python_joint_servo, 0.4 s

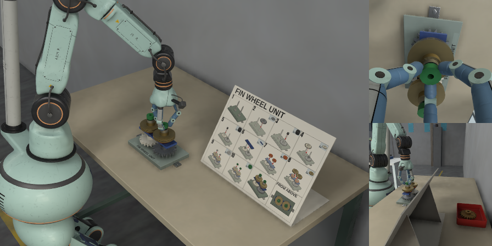R joints 30 2 126 7 45 168, 295 -175 987, 0 0 -100, -92 39 0, 24, tips 0 -20 146, 17 10 146, -17 10 146. Torso joints 254. Base. Camera -530 -1317 1883, 53 66 -54, 78 -62 1
arm.servo_j([0.530, 0.039, 2.194, 0.116, 0.782, 2.939])
arm.gripper.move(0.024)
arm.move_thumb(0.000, -0.020, 0.146)
arm.move_index(0.017, 0.010, 0.146)
arm.move_middle(-0.017, 0.010, 0.146)
torso.move(0.254)
base.move(0.000, 0.000, 0.000)

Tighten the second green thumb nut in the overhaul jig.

arm.servo_j([0.529, 0.040, 2.193, 0.115, 0.782, 2.795])
arm.gripper.move(0.026)
arm.move_thumb(0.000, -0.022, 0.146)
arm.move_index(0.019, 0.011, 0.146)
arm.move_middle(-0.019, 0.011, 0.146)
